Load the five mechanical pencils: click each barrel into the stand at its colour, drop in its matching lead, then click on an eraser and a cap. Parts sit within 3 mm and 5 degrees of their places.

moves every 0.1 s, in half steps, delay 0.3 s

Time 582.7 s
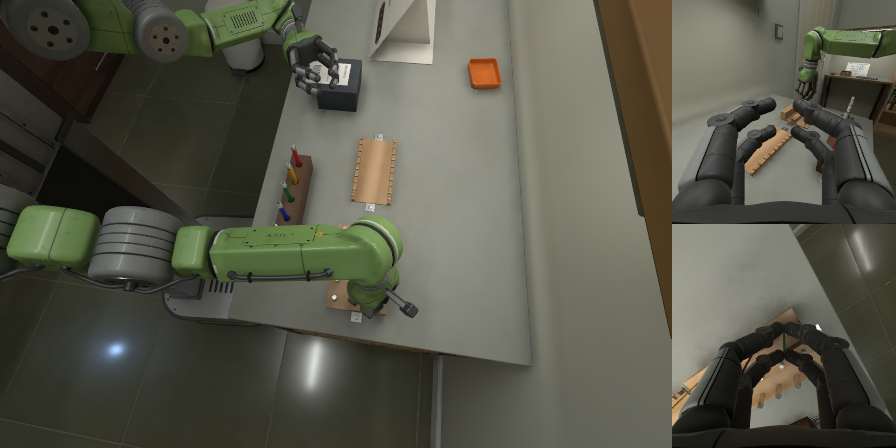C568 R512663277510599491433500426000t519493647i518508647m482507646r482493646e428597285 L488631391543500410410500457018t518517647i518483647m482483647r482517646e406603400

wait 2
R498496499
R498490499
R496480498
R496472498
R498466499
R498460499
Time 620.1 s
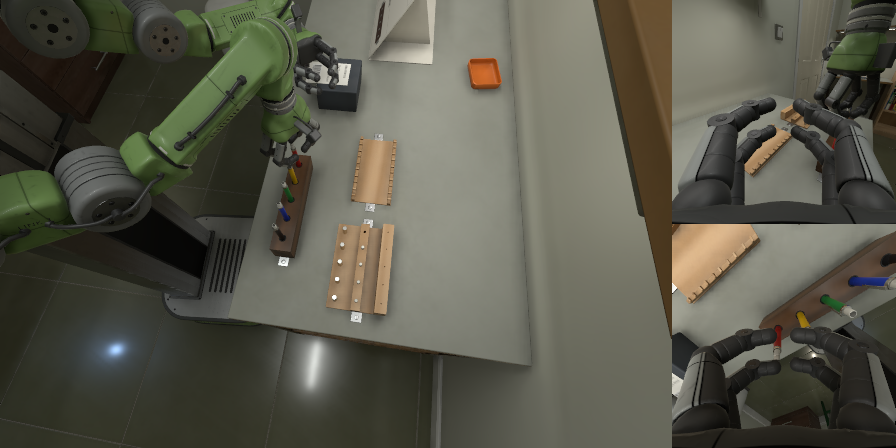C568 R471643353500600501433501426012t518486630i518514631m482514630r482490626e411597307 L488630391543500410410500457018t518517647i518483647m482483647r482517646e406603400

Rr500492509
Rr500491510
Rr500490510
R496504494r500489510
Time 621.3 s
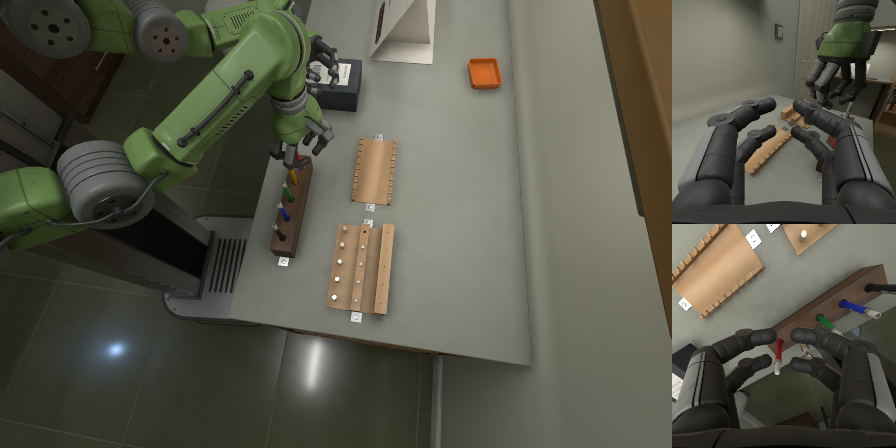C568 R481638344504600496433500426013t518486630i518514631m482514630r482480636e415593306 L488631391543500410410499457018t518517647i518483647m482483647r482517646e406603400

R553522414488500486500
R552528416488500486500
R552538417488500486500
R547548422490500487500
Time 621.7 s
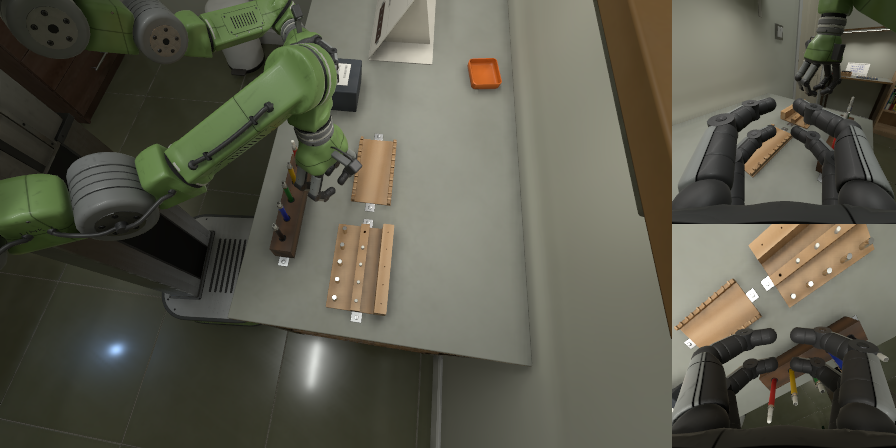C568 R494640326511599490433500426013t518486630i518514631m482514630r482485631e418595302 L488630391543500410410500457018t518517647i518483647m482483647r482517646e406603400

R544558430490500487500
R538566440490500487500
R532570455491500490500
R521568470493500491500
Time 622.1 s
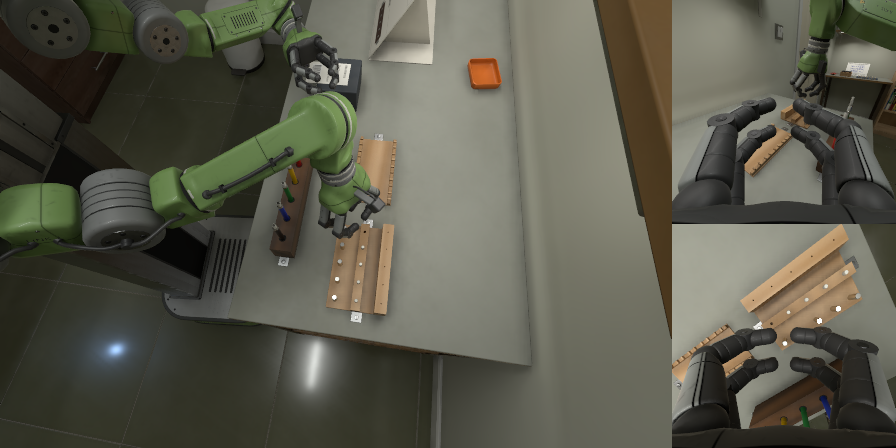C568 R505650310519597483433500426013t518486630i518514631m482514630r482485631e420599298 L488631391543500410410500457018t518517647i518483647m482483647r482517646e406603400

R515560485495500491500
R507550494
R501540498
R498524499
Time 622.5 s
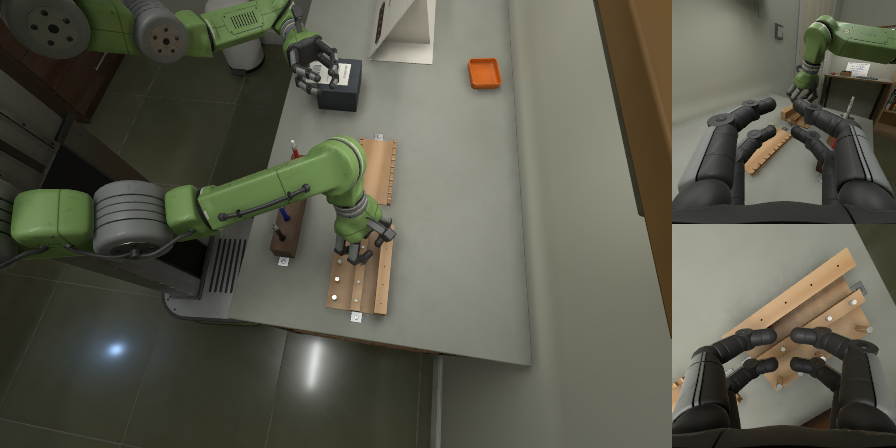C568 R510664303524594477433499426013t518486630i518514631m482514630r482485631e421603296 L488631391543500410410499457018t518517647i518483647m482483647r482517646e406603400

R498510499
hold
hold
hold
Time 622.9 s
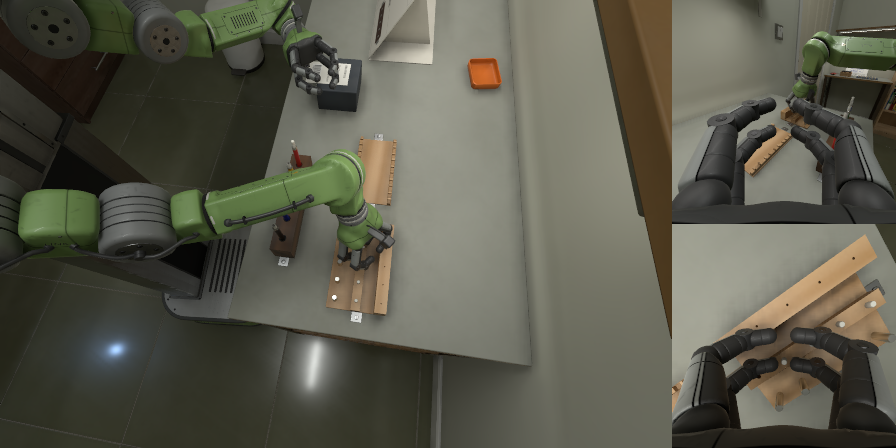C568 R511669303525594477433500426013t518486630i518514631m482514630r482485631e421604296 L488631391543500410410500457018t518517647i518483647m482483647r482517646e406603400

hold
Rt500504500i500495500m500495500r500505500
R497500501
Rt500504500i500495500m500495500r500505500
Rt500503500i500495500m500495500r500505500
Rt500503500i500495500m500495500r500505500
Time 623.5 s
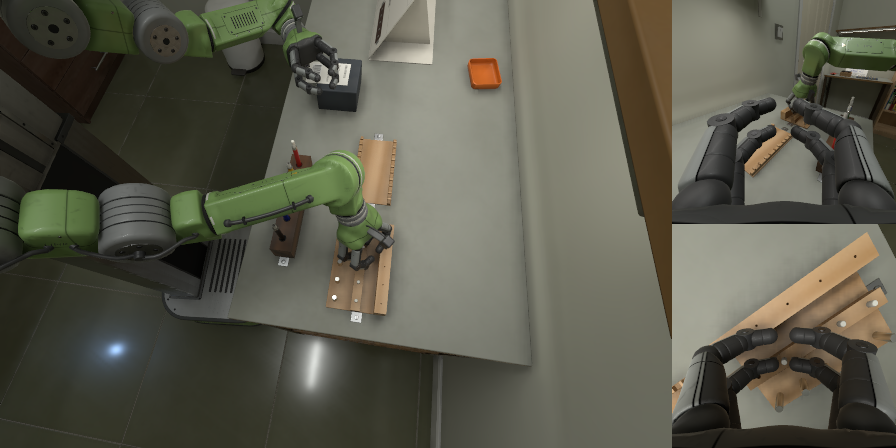C568 R511670303525594477433500426007t518489630i518511631m482511630r482489631e421604296 L488631391543500410410500457018t518517647i518483647m482483647r482517646e406603400

Rt500504500i500495500m500500499r500500499
Rt500504500m500500499r500500499
Rt500500499i500499499m500497498r500503498
Rt500500498i500497497m500495498r500505498
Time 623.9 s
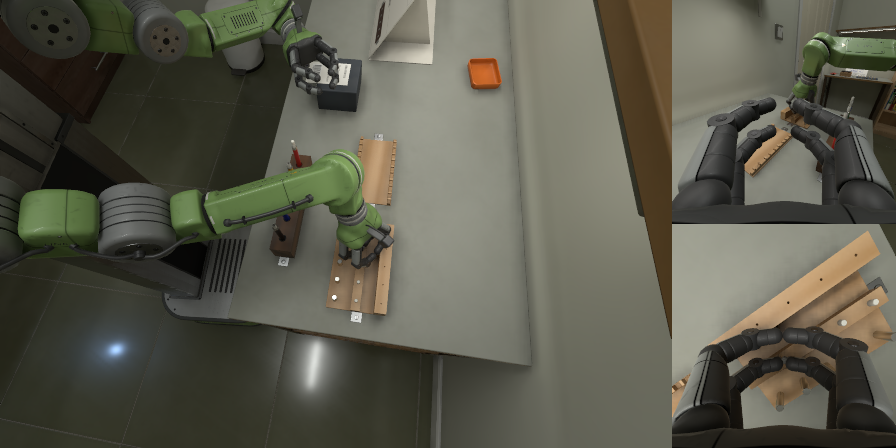C568 R511670303525594477433500426000t518492630i518506631m482509632r482491632e421604297 L488630391543500410410500457018t518517647i518483647m482483647r482517646e406603400

R497496497r500505498
R497488497t500501499i500497498
R498472499
R501446503
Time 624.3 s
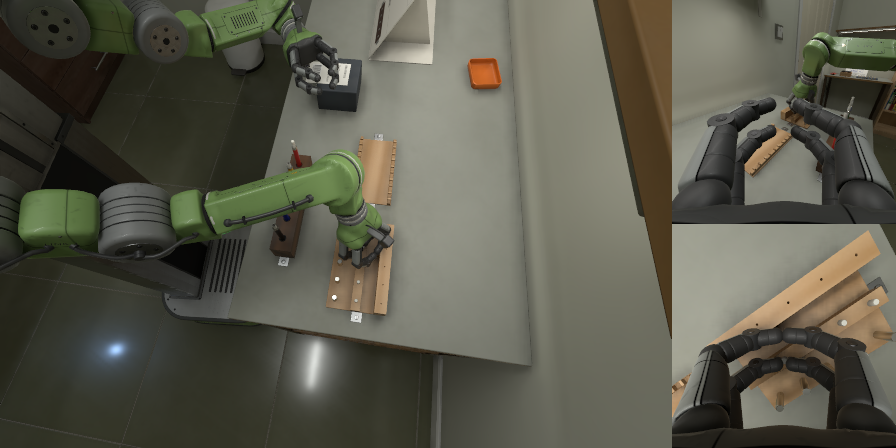C568 R511670303525594477433500426000t518492630i518505630m482509631r482491631e421604297 L488631391543500410410500457018t518517647i518483647m482483647r482517646e406603400

R500424506
R490410518
R481406531
R468412545
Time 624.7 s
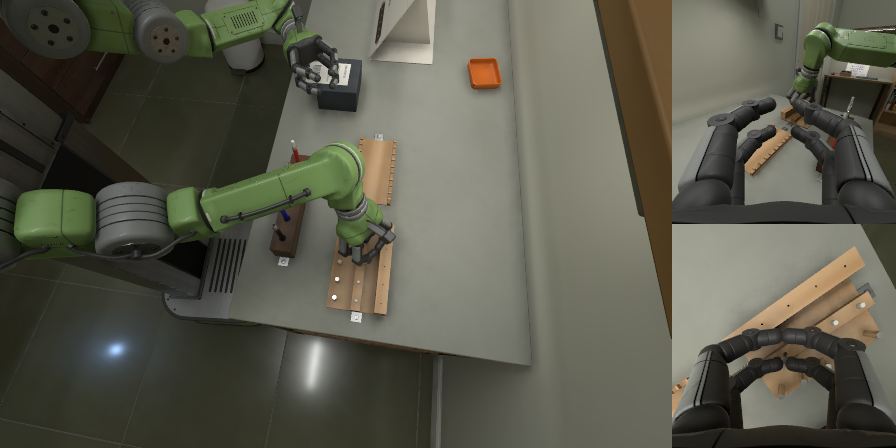C568 R511660304525594477433500426000t518492630i518505630m482509631r482491631e420602297 L488631391543500410410500457018t518517647i518483647m482483647r482517646e406603400

R457422556
R447436565
R440448571
R433462574
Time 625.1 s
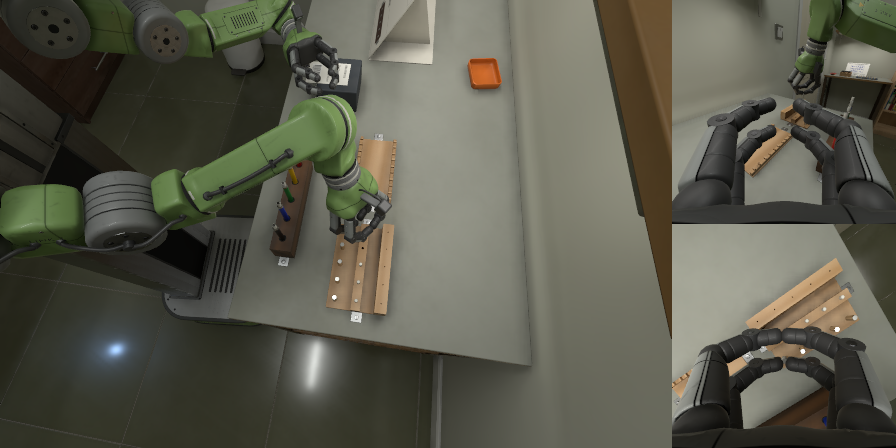C568 R505642312526594478433501426000t518492630i518505630m482509631r482491631e418598299 L488631391543500410410500457018t518517647i518483647m482483647r482517646e406603400

R428470574
R424480573
R423490570
R427502561
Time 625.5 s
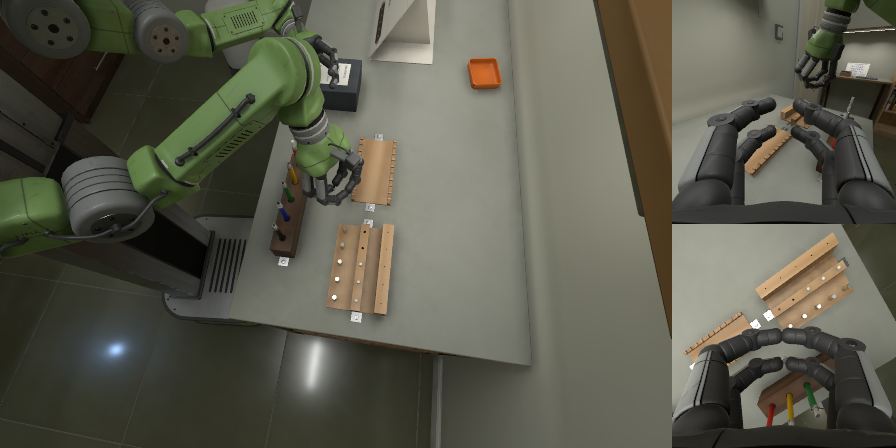C568 R493634327526594477433501426000t518492630i518505630m482509631r482491631e412596304 L488631391543500410410500457018t518517647i518483647m482483647r482517646e406603400

R433508552
R442514541
R451516529
R461518516500500500500
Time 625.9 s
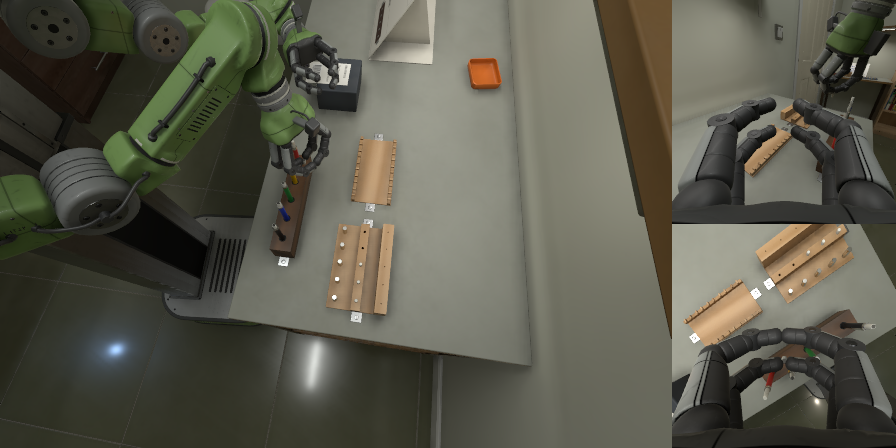C568 R478633340526594477433500426000t518492630i518505630m482509631r482491631e406596306 L488631391543500410410500457018t518517647i518483647m482483647r482517646e406603400

R471516507
R484508502
hold
hold
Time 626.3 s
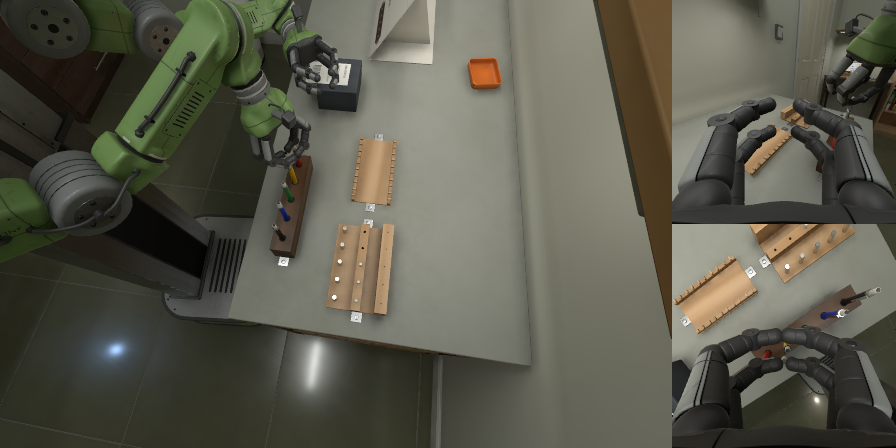C568 R470636345526594477433500426000t518492630i518505630m482509631r482491631e401598306 L488631391543500410410500457018t518517647i518483647m482483647r482517646e406603400

hold
hold
hold
hold
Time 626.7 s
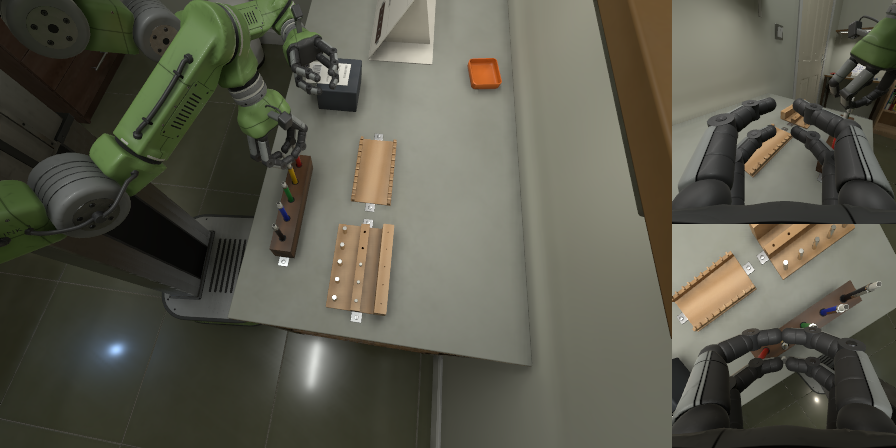C568 R470637345526594477433500426000t518492630i518505630m482509631r482491631e401598306 L488631391543500410410499457018t518517647i518483647m482483647r482517646e406603400

R500500494
R505502489
R507504488
R507504488
R503504493
R500504496
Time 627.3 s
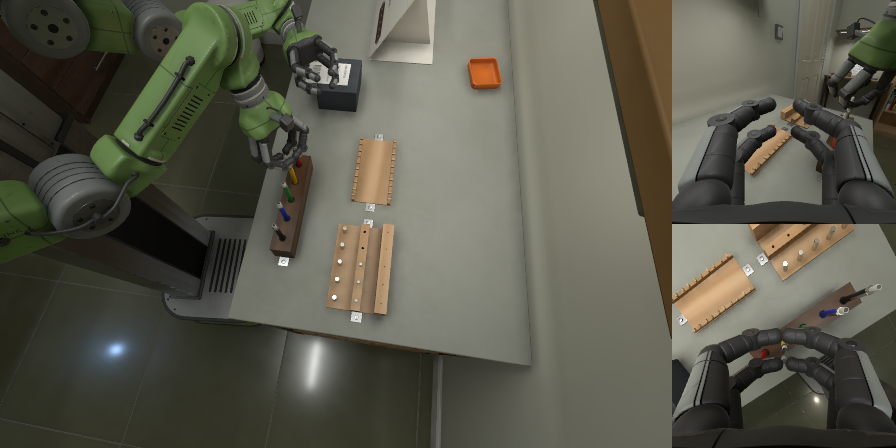C568 R471637343526594477433500426000t518492630i518505630m482509631r482491631e401599306 L488631391543500410410500457018t518517647i518483647m482483647r482517646e406603400

R499504497
R499502497
R499504497
hold
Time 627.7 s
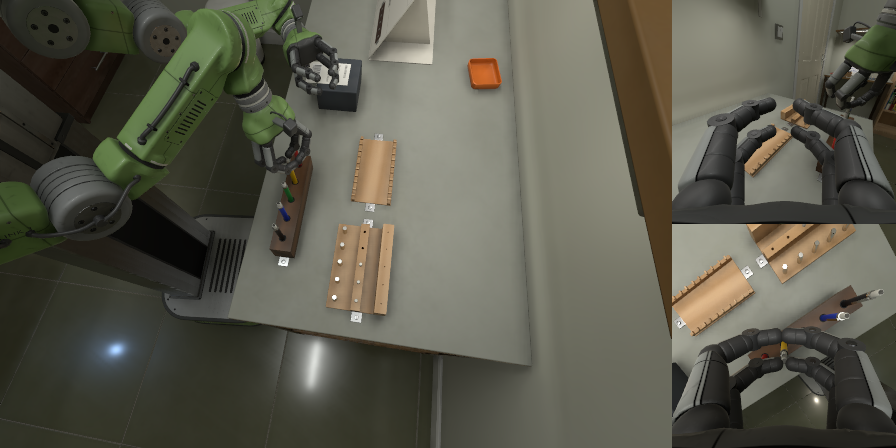C568 R471639343526594477433500426000t518492630i518505630m482509631r482491631e402599305 L488631391543500410410500457018t518517647i518483647m482483647r482517646e406603400

R498504499
R498504499
hold
hold
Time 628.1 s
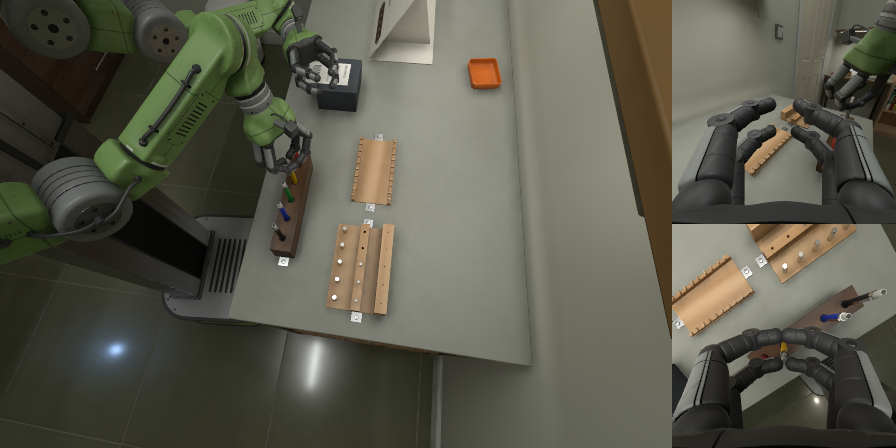C568 R472639343526594477433500426000t518492630i518505630m482509631r482491631e402600305 L488631391543500410410500457018t518517647i518483647m482483647r482517646e406603400

hold
Ri500499499m500496498r500504498
Rt500498501i500503500m500500499r500500499
Rt500495501i500507501m500504500r500496500
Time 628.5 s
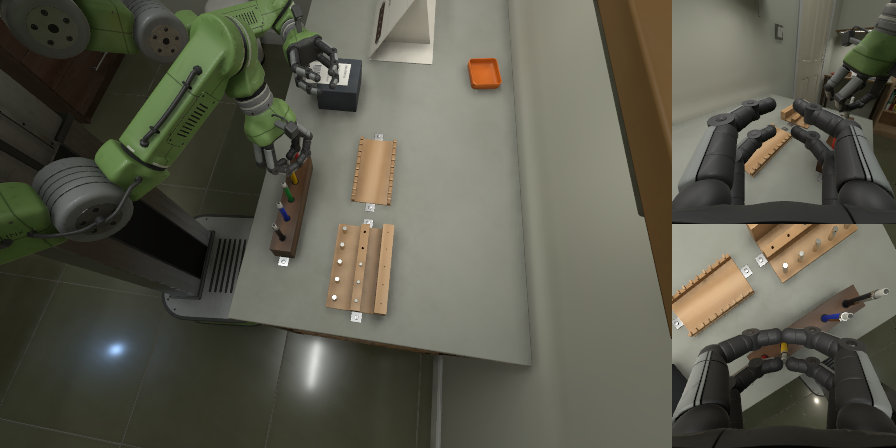C568 R472640343526594477433500426000t518492630i518505630m482509631r482491631e401600305 L488631391543500410410500457018t518517647i518483647m482483647r482517646e406603400

Rt500494501i500508501m500505500r500495500
Rr500495500
Rr500498500
hold
hold
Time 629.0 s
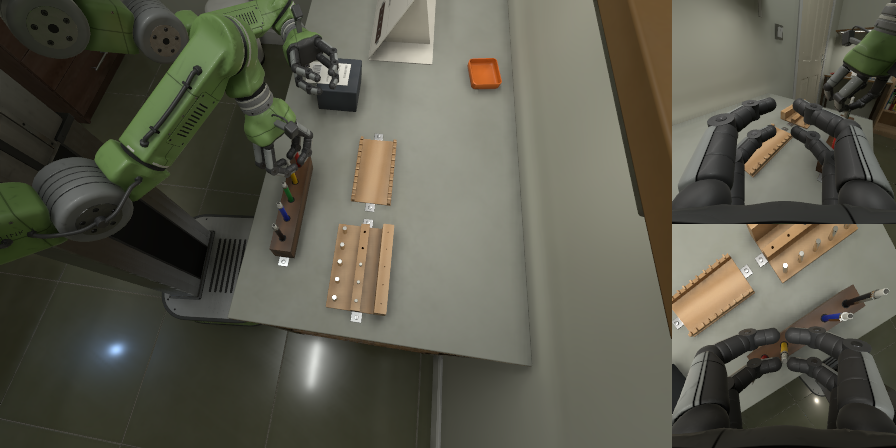C568 R472640343526594477433500426009t518487631i518512631m482512631r482487631e401600305 L488631391543500410410500457018t518517647i518483647m482483647r482517646e406603400

R497498497504500506500
R499494497514500514500
R498494495519500521500
R493498491522500524500
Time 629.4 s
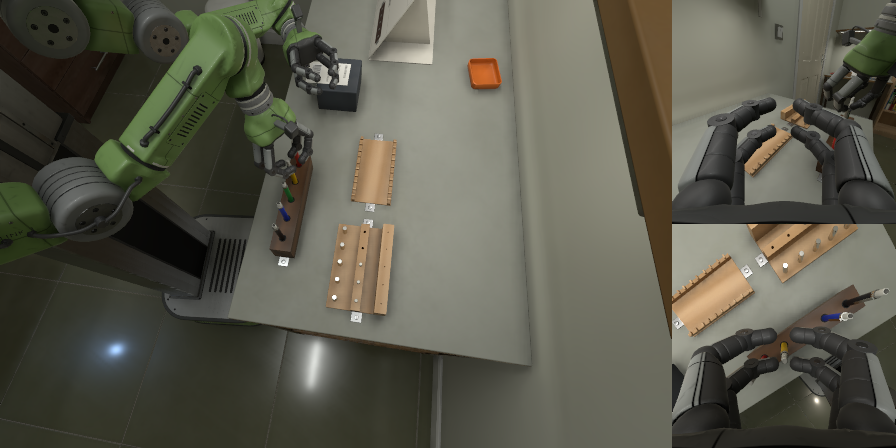C568 R471640343524594478433500426012t518486631i518514631m482514631r482486631e402600305 L488631391543500410410500457018t518517647i518483647m482483647r482517646e406603400

R491500485522500524500
R490502483522500524500
R488508486518500518500
R492516492509500510500e501498492 Le502502501
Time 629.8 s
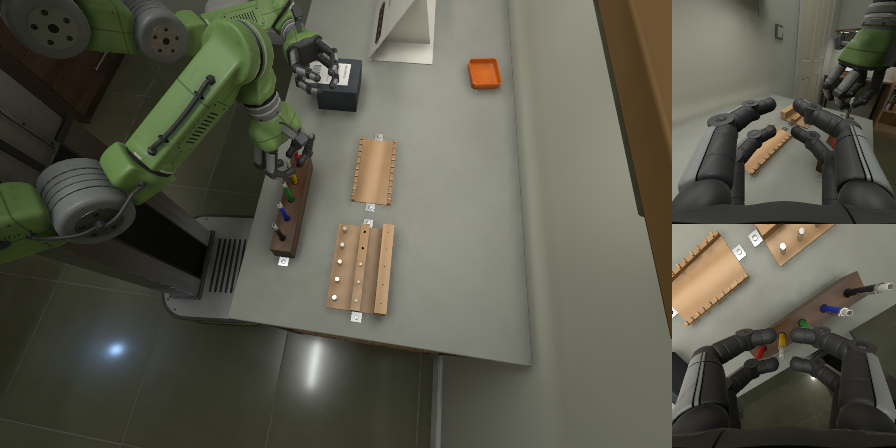C568 R470640342509599492433500426012t518486631i518514631m482514631r482486631e405598303 L488631391543500410410499457018t518517647i518483647m482483647r482517646e406603400

R499520497
R500520500
R498522499r500498502
R497518497r500496505
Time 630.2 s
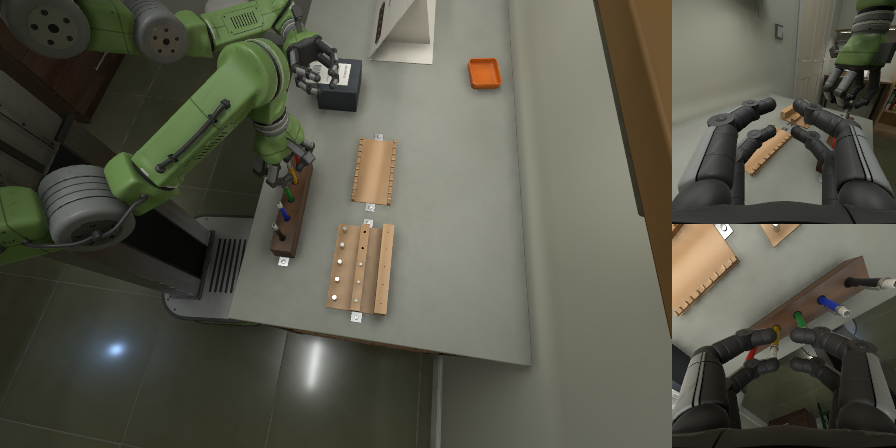C568 R469642341500600500433500426012t518486631i518514631m482514631r482488629e406598301 L488630391543500410410500457018t518517647i518483647m482483647r482517646e406603400

Rr500494507
Rr500493508
Rr500491509
Rr500490510
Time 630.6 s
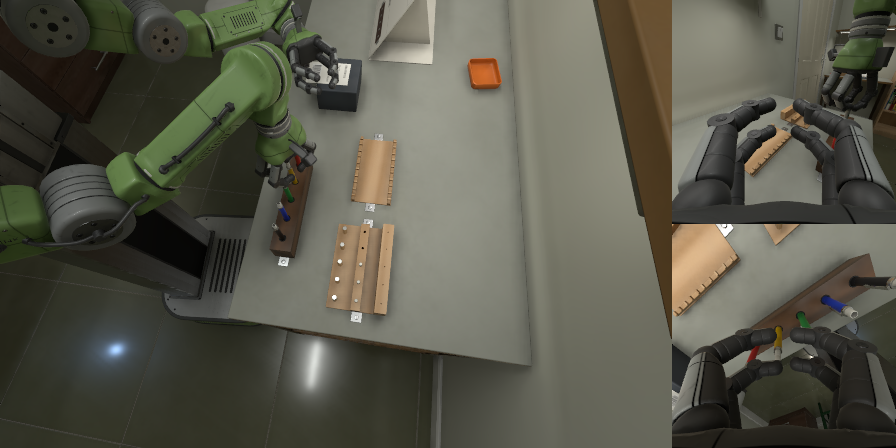C568 R470643341500600501433501426012t518486631i518514631m482514631r482491625e406598301 L488631391543500410410500457018t518517647i518483647m482483647r482517646e406603400

Rr500489510
R496504494r500488511
R495486496r500488511
R512476488496500498500r500488510
R536476471495500496500r500490506
R557482452492500492500r500497501
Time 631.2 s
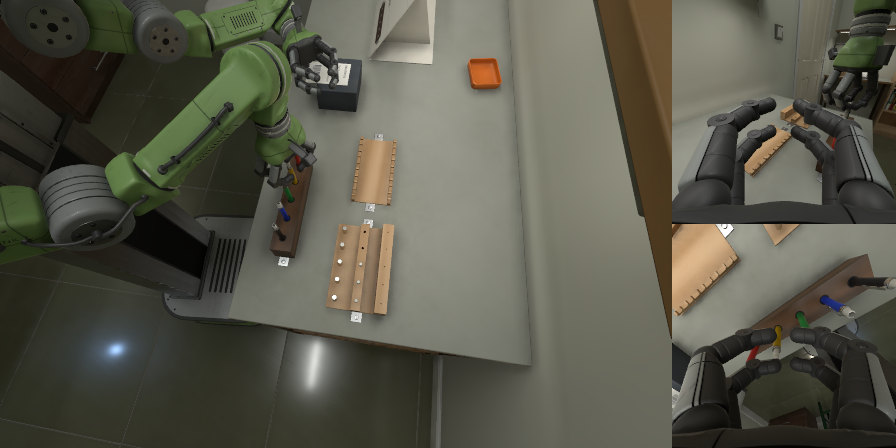C568 R469641341500600501433501426012t518486631i518514631m482514631r482486632e406598301 L488631391543500410410500457018t518517647i518483647m482483647r482517646e406603400

R563490433490500492500r500506495
R563498420489500489500r500508494
R561506417490500487500r500507495
R557514415490500487500
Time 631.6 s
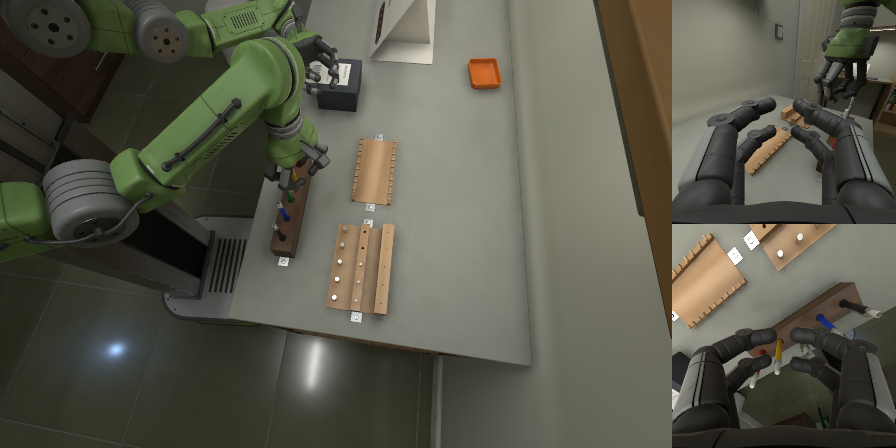C568 R480638332503600496433500426012t518486631i518514631m482514631r482479636e411595300 L488631391543500410410499457018t518517647i518483647m482483647r482517646e406603400

R554520416488500486500
R553530418488500486500
R552538422488500486500
R549548425488500486500
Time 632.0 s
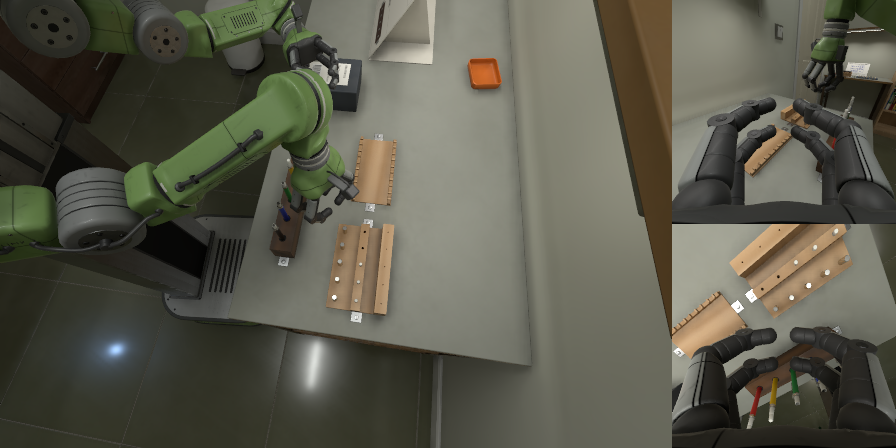C568 R492641315511599490433500426012t518486631i518514631m482514631r482486631e414596297 L488630391543500410410500457018t518517647i518483647m482483647r482517646e406603400

R545558432488500486500 Le504494502
R539566443490500487500
R530568458492500488500
R522566472494500489500
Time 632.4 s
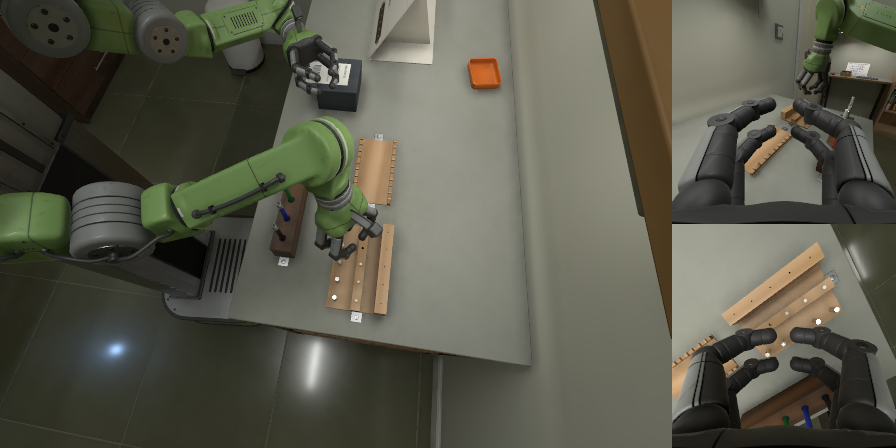C568 R503650300518597482433499426012t518486631i518514631m482514631r482486631e417600294 L488631391543500410410500457018t518517647i518483647m482483647r482517646e406603400

R515560485495500491500
R507550494
R503536499
R498526499
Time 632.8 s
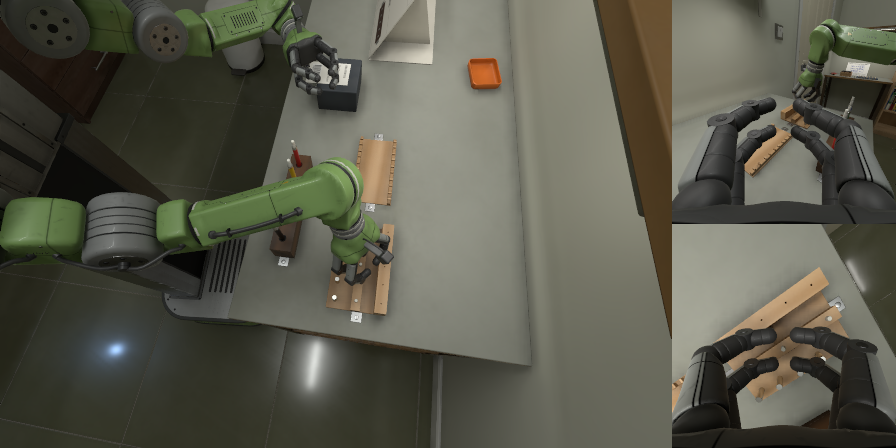C568 R509664293524594477433499426012t518486631i518514631m482514631r482486631e418604293 L488631391543500410410500457018t518517647i518483647m482483647r482517646e406603400

hold
hold
hold
hold
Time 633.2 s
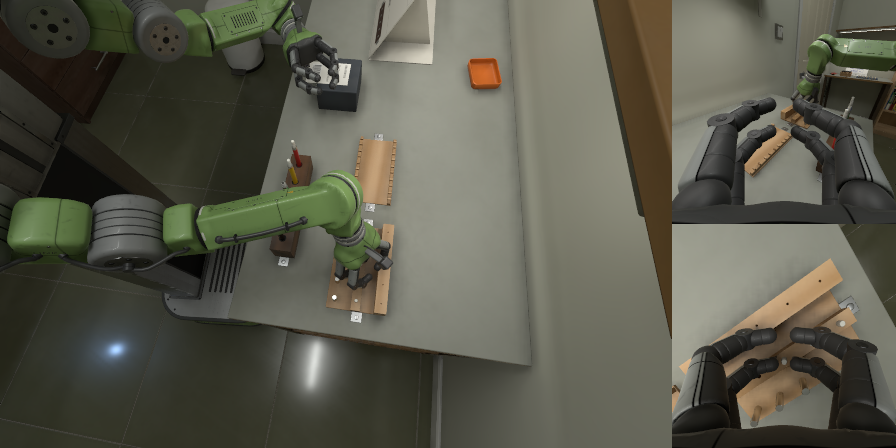C568 R509670293525594477433499426012t518486631i518514631m482514631r482486631e418605293 L488631391543500410410500457018t518517647i518483647m482483647r482517646e406603400

hold
Rt500504500i500495500m500494500r500506500
hold
R496498500t500504500i500495500r500506500
Rt500504500i500494500m500494500r500506500
R498498499t500504500i500494500m500499499r500501499
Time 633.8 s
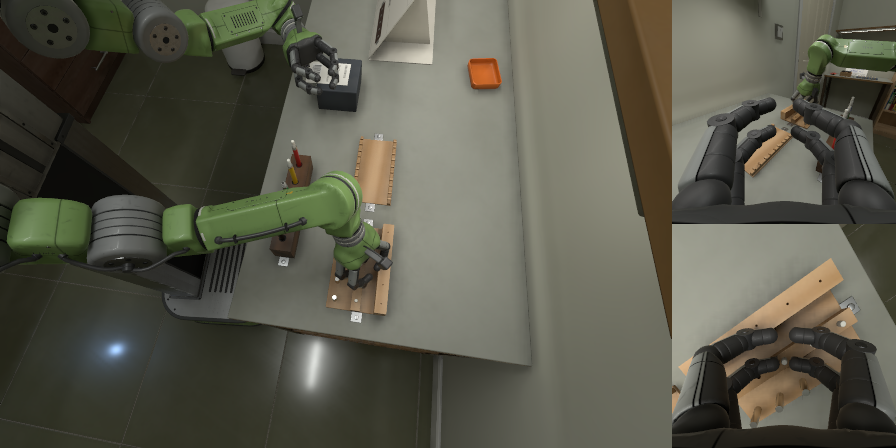C568 R509670293525594477433500426006t518489631i518511631m482510631r482490631e418605293 L488631391543500410410500457018t518517647i518483647m482483647r482517646e406603400

Rt500504500
Rt500500499i500499499m500497498r500503498
Rt500501498i500497497m500494497r500506497
hold
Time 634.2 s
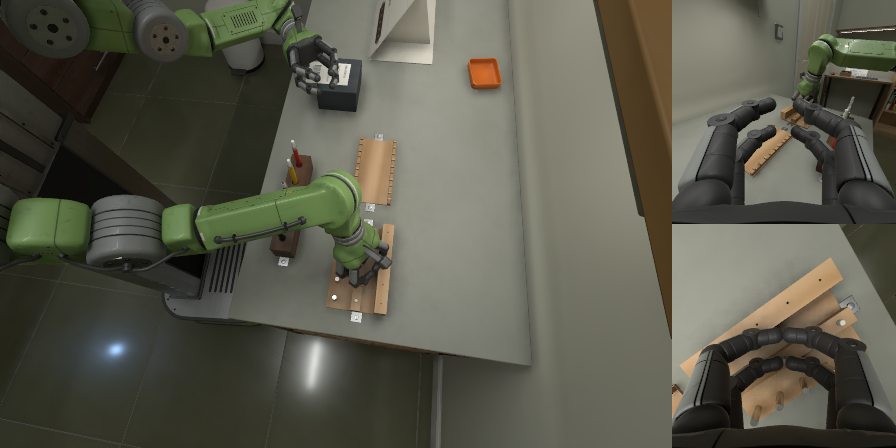C568 R509669293525594477433500426000t518492631i518506632m482509631r482491632e418605293 L488630391543500410410500457018t518517647i518483647m482483647r482517646e406603400

Ri500497498
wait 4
R498494499
R498482499
R497458501
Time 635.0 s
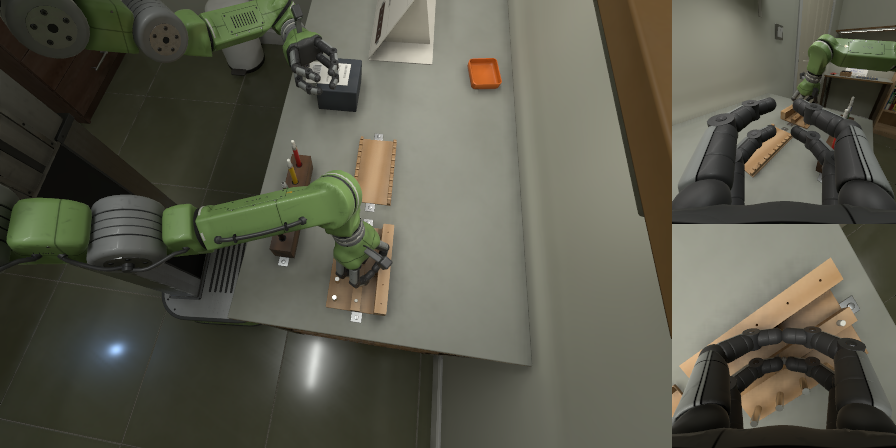C568 R509669293525594477433500426000t518492630i518505630m482509631r482491632e418605293 L488631391543500410410500457018t518517647i518483647m482483647r482517646e406603400

R498428504
R494406515
R483396530
R466402546
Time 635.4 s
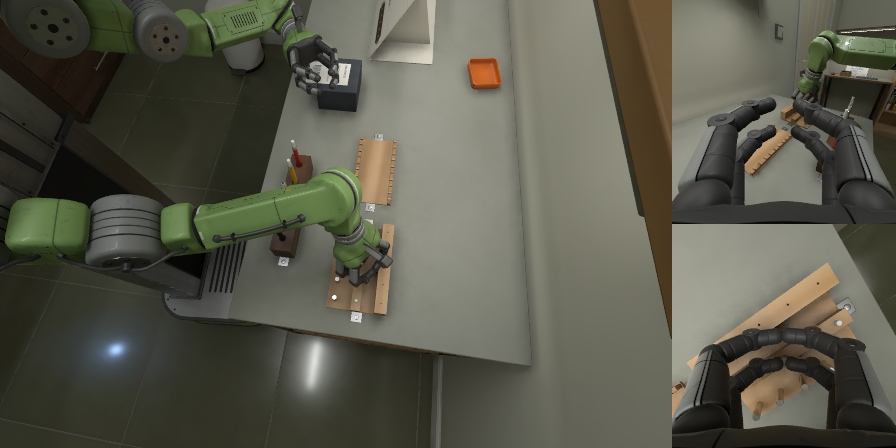C568 R509664293525594477433500426000t518492630i518505630m482509631r482491632e417604293 L488631391543500410410500457018t518517647i518483647m482483647r482517646e406603400

R451414562
R438430572
R428444579
R421460580
